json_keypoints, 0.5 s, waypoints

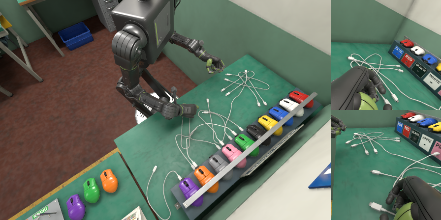R 318 -172 27, -18 47 -86, 94 35 0, 9, tips 18 30 106, 18 65 108, 6 44 74, -10 40 66, -22 39 60. L 401 72 96, 50 -72 -47, -82 -57 0, 10, tips 17 -29 106, 17 -65 108, 6 -43 74, -10 -40 66, -21 -39 59. Base. Camera 427 -638 855, -24 42 -87, 91 41 -5
{"right": {"points": [339.2, -229.0, 130.2, 304.0, -177.3, 26.7, 331.5, -167.2, 26.6], "thumb": [17.7, 29.8, 106.1], "index": [17.5, 64.6, 107.8], "middle": [6.4, 43.6, 74.1], "ring": [-9.9, 40.4, 66.0], "little": [-21.6, 38.8, 59.6]}, "left": {"points": [340.6, 159.0, 152.5, 388.6, 63.6, 95.9, 413.0, 80.5, 95.8], "thumb": [17.5, -29.4, 106.4], "index": [17.4, -64.9, 108.0], "middle": [6.3, -43.4, 74.0], "ring": [-9.8, -40.2, 66.2], "little": [-21.4, -39.0, 59.4]}, "base": [0.0, 0.0, 0.000]}

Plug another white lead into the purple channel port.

{"right": {"points": [342.8, -212.6, 109.6, 307.0, -160.3, 6.5, 337.5, -149.9, 6.1], "thumb": [17.7, 27.8, 106.2], "index": [17.5, 66.1, 107.8], "middle": [5.8, 43.7, 74.6], "ring": [-9.9, 40.3, 66.7], "little": [-21.3, 38.8, 60.3]}, "left": {"points": [340.6, 159.2, 152.4, 388.6, 63.7, 95.8, 413.1, 80.7, 95.7], "thumb": [17.4, -28.6, 106.5], "index": [17.5, -65.2, 107.8], "middle": [6.3, -43.6, 74.0], "ring": [-9.8, -40.2, 65.9], "little": [-20.8, -39.3, 58.8]}, "base": [0.1, -0.1, 0.001]}
